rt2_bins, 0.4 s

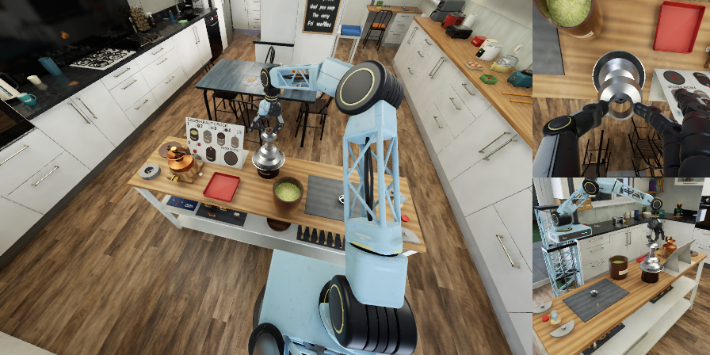R 797 390 362, 0 4 -100, 0 100 4, 39, tips 0 -32 175, 30 96 176, 0 30 178, -30 95 176. Base. Camera 12 221 994, 58 14 -80, 23 -97 0

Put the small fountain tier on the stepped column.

0 128 128 105 130 128 128 215 128 128 128 128 128 128 128 128 128 128 128 128 128 128 128
